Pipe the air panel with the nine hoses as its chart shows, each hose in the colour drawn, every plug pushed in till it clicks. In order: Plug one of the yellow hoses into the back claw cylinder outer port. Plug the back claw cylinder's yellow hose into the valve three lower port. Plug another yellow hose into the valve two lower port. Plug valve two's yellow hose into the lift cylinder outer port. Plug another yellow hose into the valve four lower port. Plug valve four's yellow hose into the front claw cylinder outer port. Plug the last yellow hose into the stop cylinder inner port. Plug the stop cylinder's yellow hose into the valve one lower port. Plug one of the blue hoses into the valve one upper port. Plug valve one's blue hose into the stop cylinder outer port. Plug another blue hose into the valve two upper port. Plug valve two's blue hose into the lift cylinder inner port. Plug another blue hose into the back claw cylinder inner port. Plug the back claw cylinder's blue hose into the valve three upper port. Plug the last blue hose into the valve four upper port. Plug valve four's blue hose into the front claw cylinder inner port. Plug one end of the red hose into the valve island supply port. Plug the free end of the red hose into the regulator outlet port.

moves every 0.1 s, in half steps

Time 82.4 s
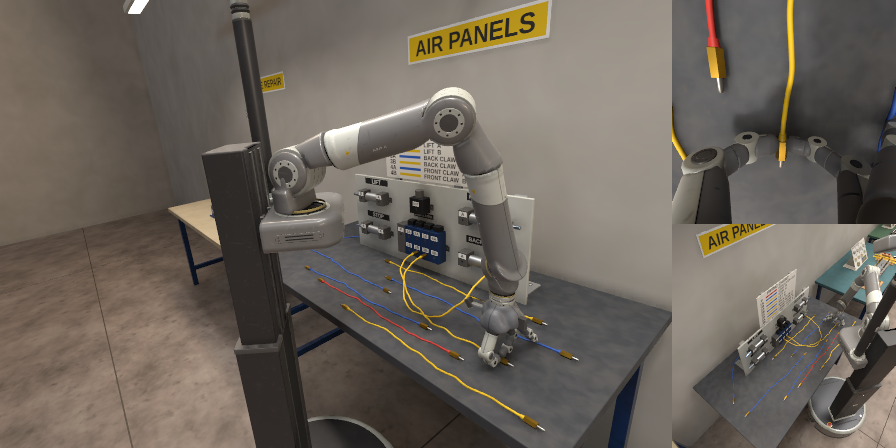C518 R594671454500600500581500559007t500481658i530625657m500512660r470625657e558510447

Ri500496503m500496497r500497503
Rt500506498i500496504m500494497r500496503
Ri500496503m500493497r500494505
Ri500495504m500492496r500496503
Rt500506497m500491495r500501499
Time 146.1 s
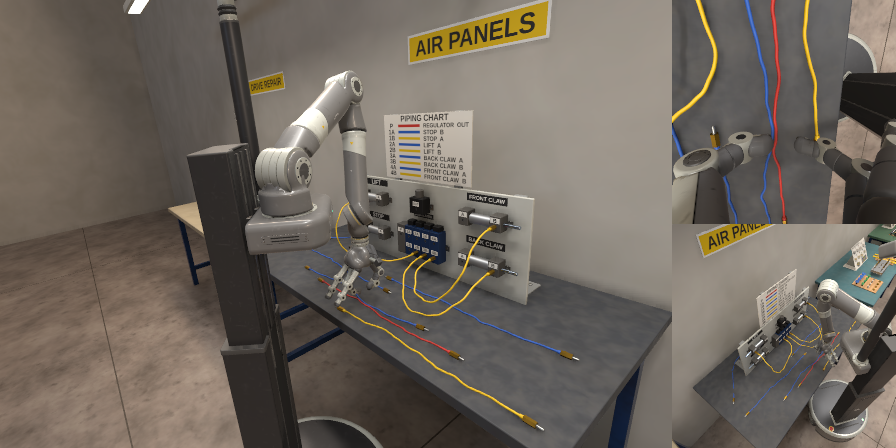C518 R506654531500600500414500448024t500475658i530625657m500522660r470625657e506489554

B451500500
B456500500
B466500500
B481500500
hold
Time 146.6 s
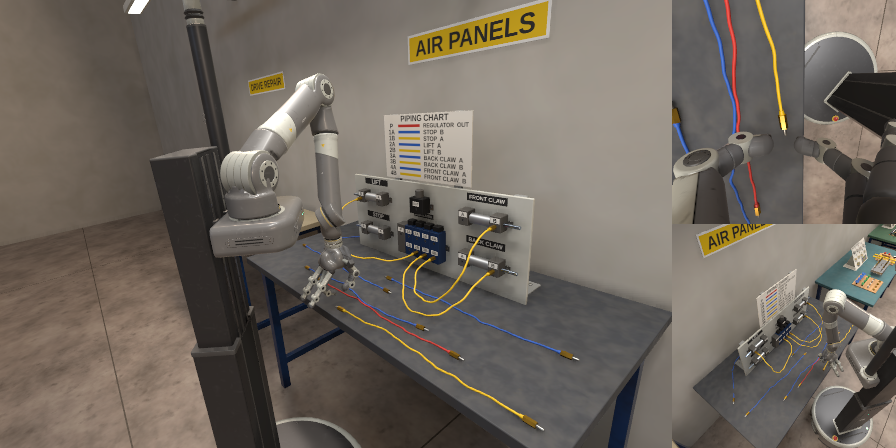C518 R487654532501600500414501448024t500475658i530625657m500522660r470625657e485489555

hold
hold
hold
hold
hold
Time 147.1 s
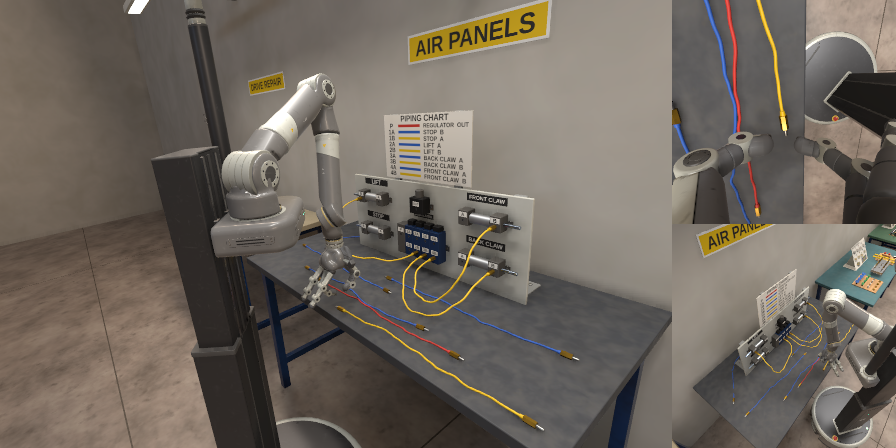C518 R488654532501600500414500448024t500475658i530625657m500522660r470625657e485489555

R502506499500496500500
R500530494500480500500
R504556491500466500500
R504562493500472500500
R503554495500486500500
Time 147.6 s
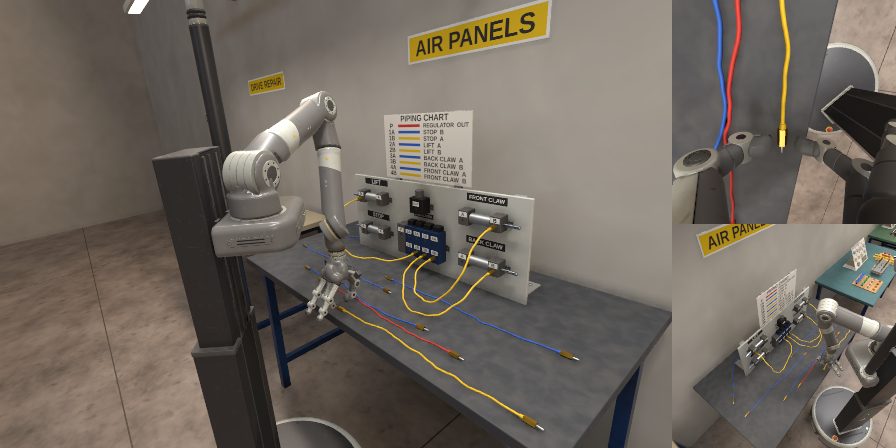C518 R489666530500600500426500433024t500475658i530625657m500522660r470625657e485502562

R499542496500494500500
R499532498
R500518500
hold
hold
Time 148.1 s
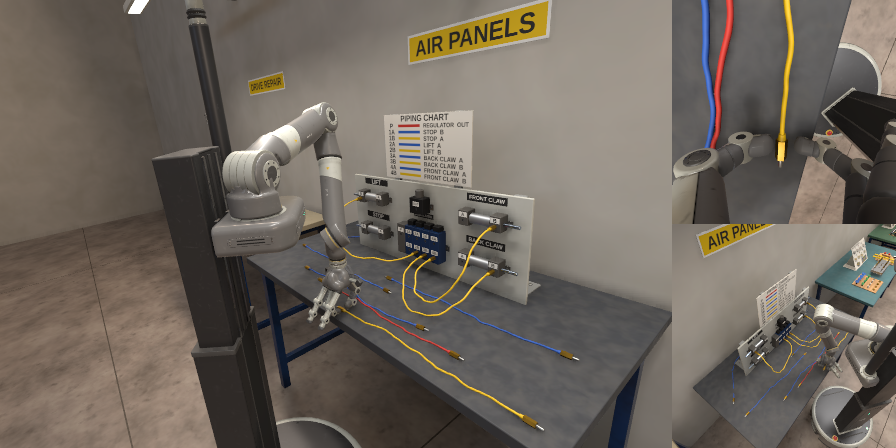C518 R489672530500600500427500432024t500475658i530625657m500522660r470625657e485510565

hold
hold
Rt500504500m500496500
Rt500505500
Rm500496500
Rt500504500m500496500
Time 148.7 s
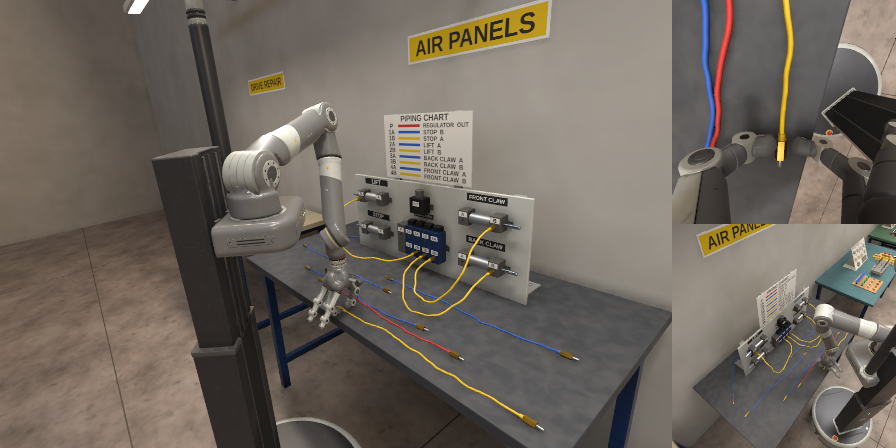C518 R489671530500600500427500432016t500479658i530625657m500518660r470625657e485510566

Rt500503500m500496500
Rt500503500m500496500
Rt500504500m500496500
Rt500504500m500496500
Rt500504500m500496501
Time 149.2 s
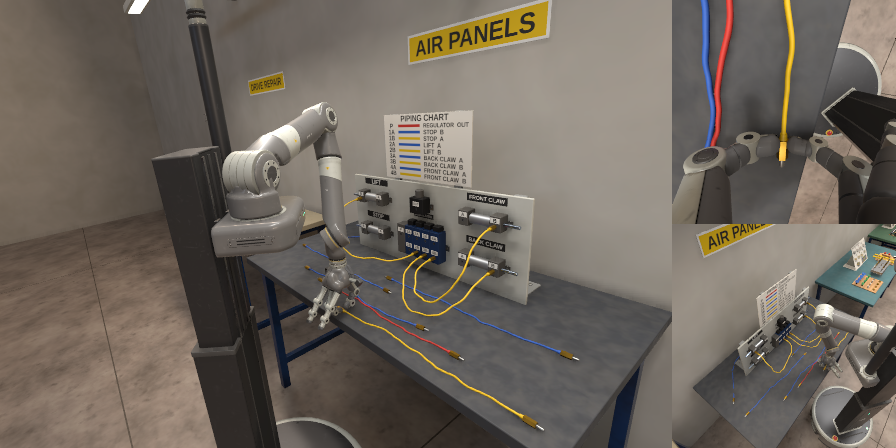C518 R489671530500600500427500432007t500483658i530625657m500514660r470625657e485510566

Rt500502498i500499501m500496498r500499501
Rt500508494i500495504m500485491r500495505
Rt500514490i500493506m500476483r500493506
Rt500517489i500493506m500474481r500493506
Rt500518489i500492506m500472481r500492506
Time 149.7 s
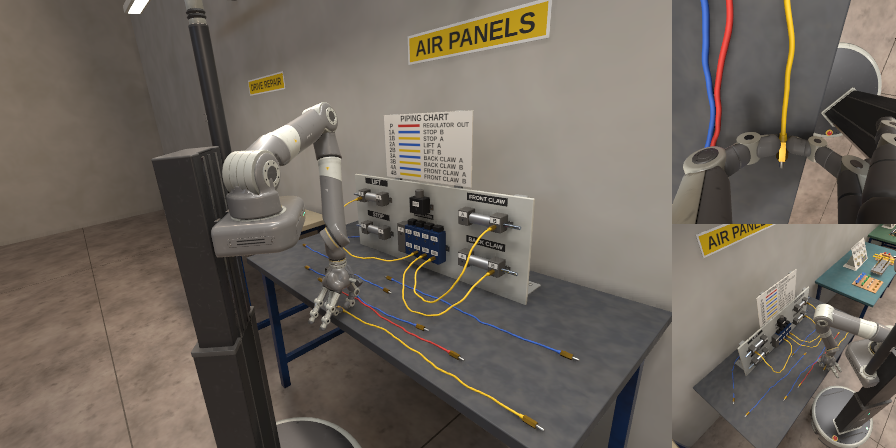C518 R489672530500600500427500432005t500484658i530618663m500513660r470618663e485510566

Ri500492506r500492506
Ri500492506m500472480r500492506
Rt500518488i500492505r500492505
Ri500492505r500492505
hold
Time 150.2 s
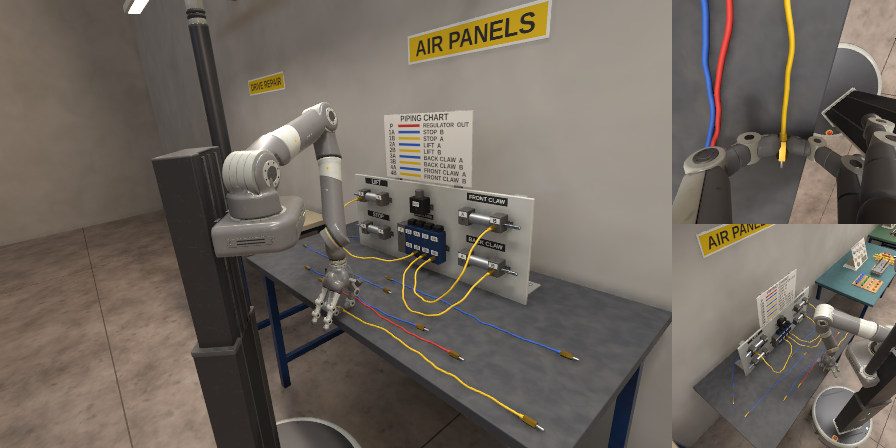C518 R489672530500600500427500432005t500484658i530606671m500512661r470606671e485510566

Ri500493504r500493504
hold
hold
R500482500502502499500i500497501r500497501
R501464502502504501500
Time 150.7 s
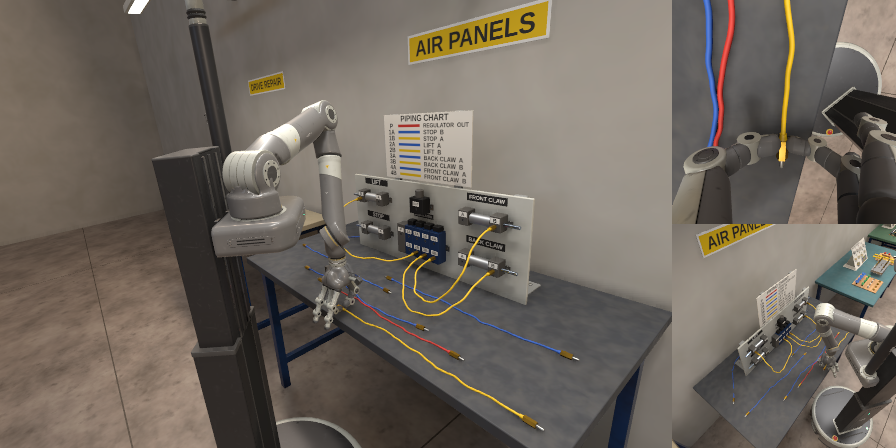C518 R489669530500600501426501432005t500484658i530599675m500512661r470599675e484509565

R496454509502506501500i500498501r500497501
R490448522502508501500i500496501r500496501
R479440543502512501500
R470436563503516503500
R464436577504522505500
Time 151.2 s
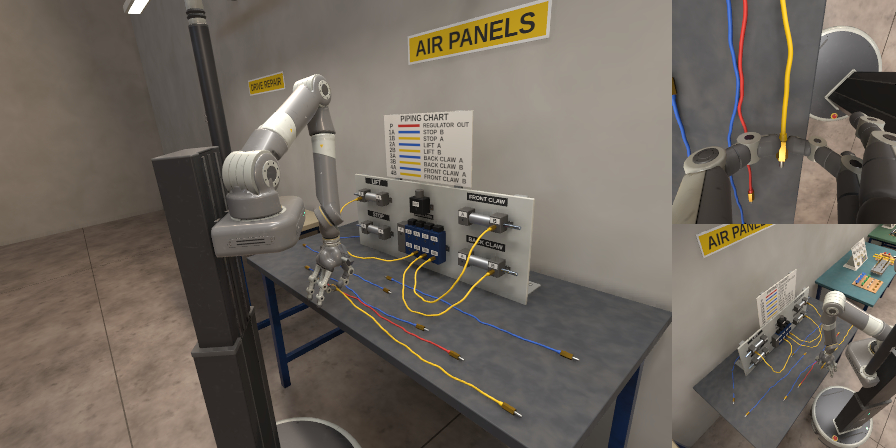C518 R483653541499600504419501442005t500484658i530594676m500512661r470594676e481489557

R462434586506526505500
R461434588508526506500
R461434588509528508500
R464434590507530508500
R462434590507530508500
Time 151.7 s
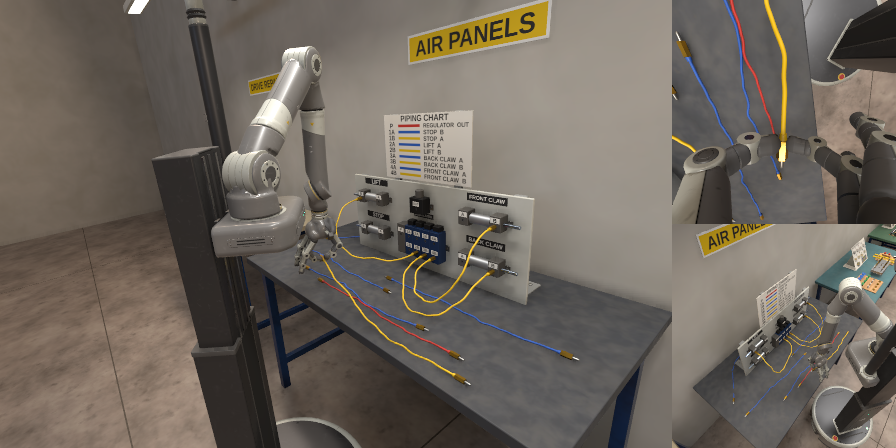C518 R473634567495599511406499466005t500484658i530594676m500512661r470594676e477469544

R460434591507532510500
R461434588508534512500
R463434588508534512500
R461434588508534512500e483476478
R459434589508534512500e479480483
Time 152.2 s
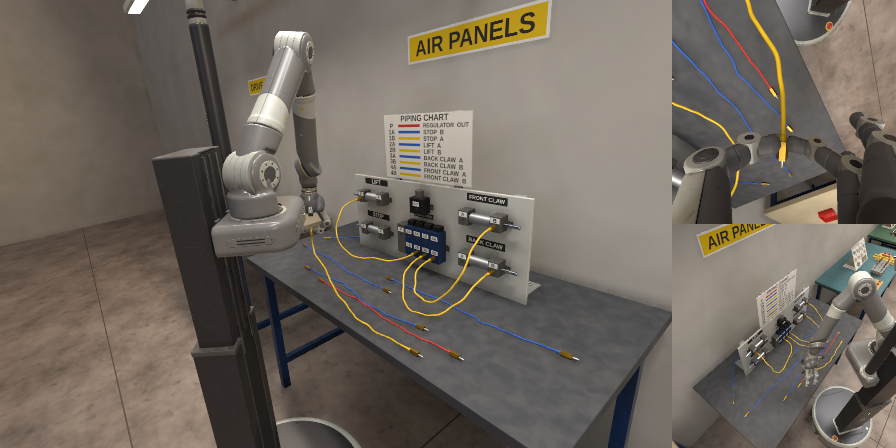C518 R462615592490597520400490499005t500484658i530594676m500512661r470594676e473460534

R460436591508534514500e480484487
R470436592506534515500
R488442589504534515500
R533468572507534517500
R581498549507534517500
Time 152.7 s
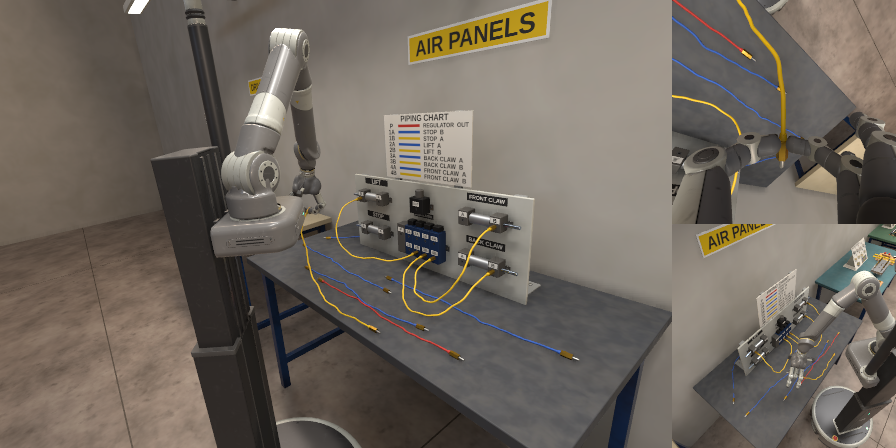C518 R462602615486594530408476531005t500484658i530594676m500512661r470594676e471458533

R611520524505532517500
R617534508505530517500
R615538500504530515500
R614538498504528515500
R616538498504526515500
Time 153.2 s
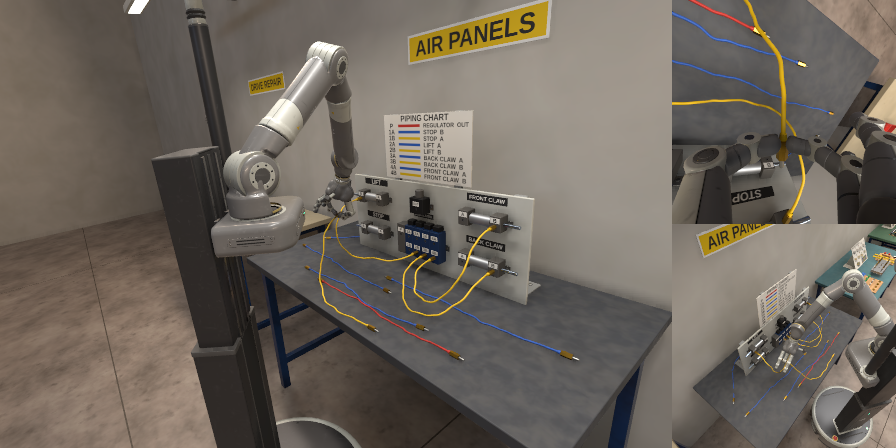C518 R493611617481591537425462554005t500484658i530594676m500512661r470594676e496471529

R616538500504526515500
R613538503504524513500e569560480
R609542504502522514500e559564487
R599556513501520512500
R584570524503518510500
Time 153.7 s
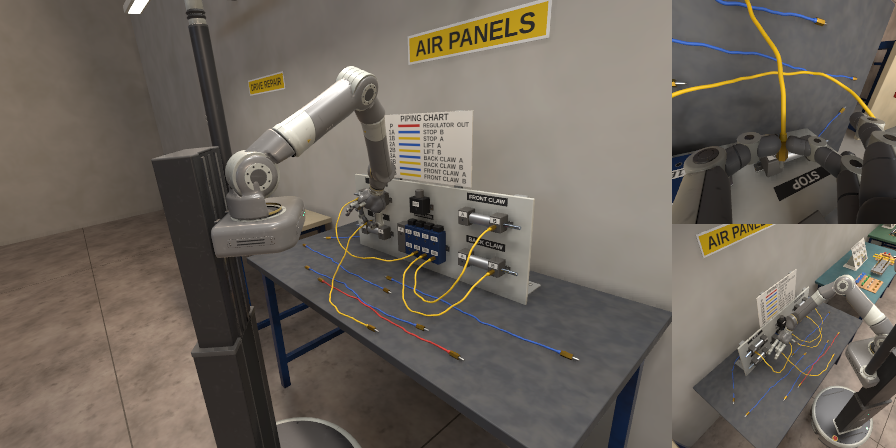C518 R523624619477587544444452567005t500484658i530594676m500512661r470594676e515489525

R550578536502512506500
R517578543501506502500
R495568541
R489554534
R491542526
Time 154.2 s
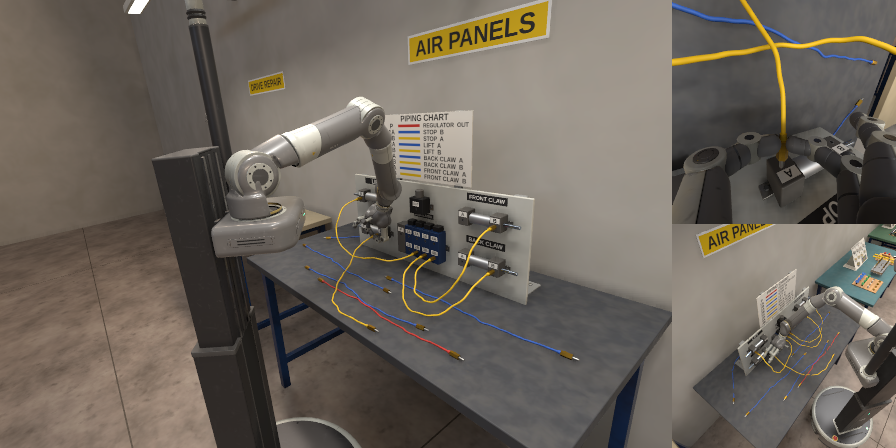C518 R527643630477586545448450570005t500484658i530594676m500512661r470594676e520510534

R493532519
R495516512
hold
hold
hold
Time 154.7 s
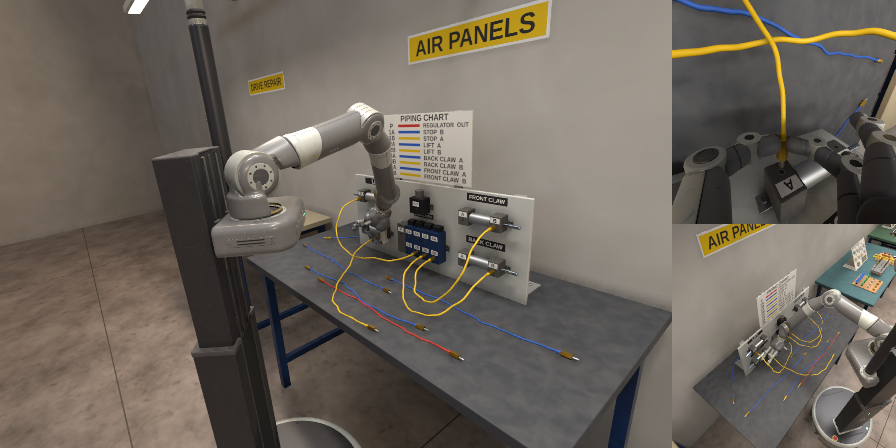C518 R526646632478586545448450569005t500484658i530594676m500512661r470594676e519514536

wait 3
R501500502
R506500505
R508500506
R508500506
R506500507
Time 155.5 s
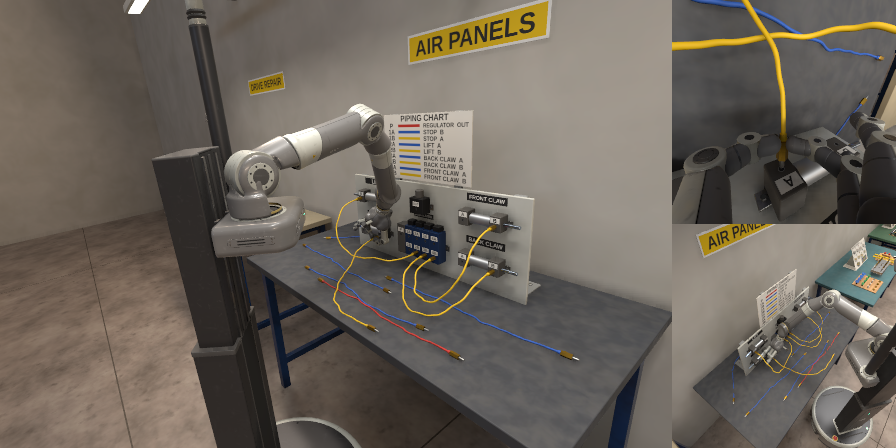C518 R528646633478586545448450569005t500484658i530594676m500512661r470594676e519515537

R506500507t500517489m500472478
R506498505
R507496502
R507494502
R509492502
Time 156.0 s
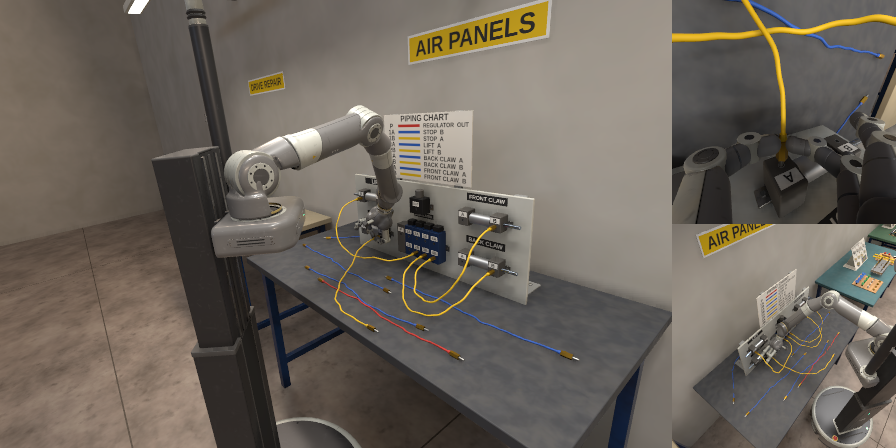C518 R529646634477586545448450570005t500484659i530594676m500512660r470594676e519516538

R511492503
R514492504
R514492506
R517492508502502499500
hold
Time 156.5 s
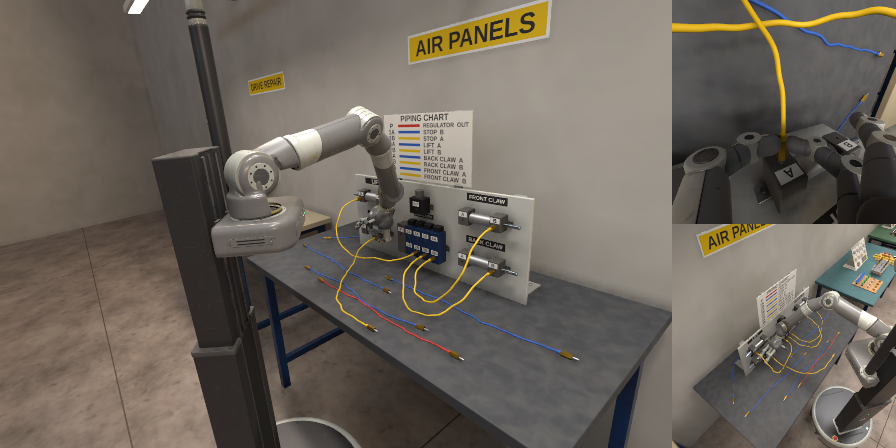C518 R530645635477586545448450570005t500484659i530594676m500512660r470594676e519517538

hold
R509494504
hold
Rt500513493m500479486
R507496502t500504498m500493497
R502498501t500499500m500501500
R500500500t500497500m500502500
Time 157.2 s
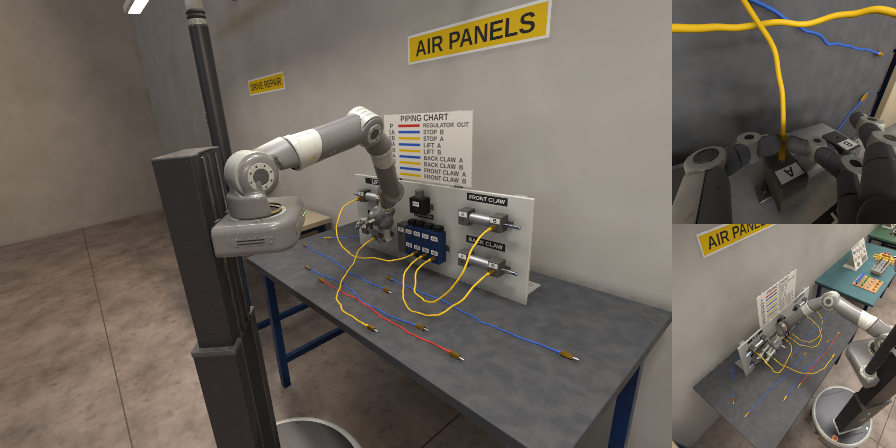C518 R530645635477586545449450570006t500483659i530594676m500512661r470594676e519517538

R496502499t500496500m500504500
R488504495500498500500t500495500m500504500
R480506489i500502499m500504500r500502499
R478506488500496500500i500504498r500504498
R480506487499496502500t500501499i500514493r500517491
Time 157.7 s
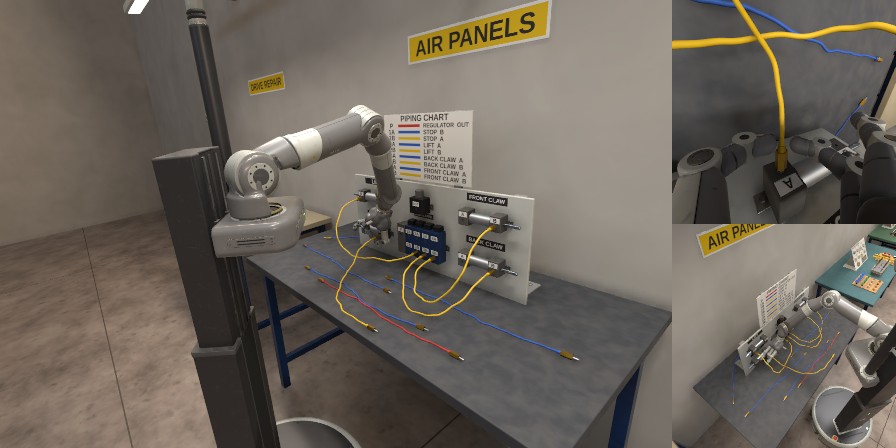C518 R527646633476586545447450569016t500478659i530596675m500517661r470596675e519516537

R490504493i500522488r500520489
Ri500520488r500516490
Rt500501500i500515489m500500499r500514490
Ri500508493r500510492
Ri500506495r500508494
